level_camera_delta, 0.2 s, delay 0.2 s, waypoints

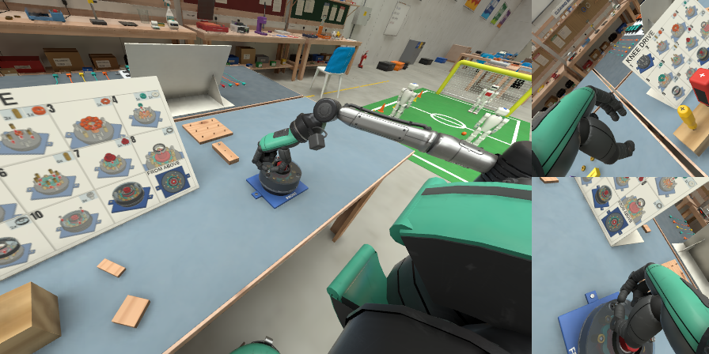R 55 351 418, 0 100 0, -98 0 18, 0, tips 18 35 106, 19 54 108, 6 44 64, -10 42 58, -22 41 52. L -469 111 -82, -6 98 17, 35 18 -92, 40, tips 15 -19 125, 23 -75 126, 6 -74 125, -10 -41 66, -21 -39 60. Base. Head -42 33. Camera 1231, 9 66 74, 99 -14 0

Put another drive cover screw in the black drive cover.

R501509500501500500501t500502500i500498499m500500500r500500501l500500500 L500500501500500500499t500500500m499500500r500500500l500500500 B500500500
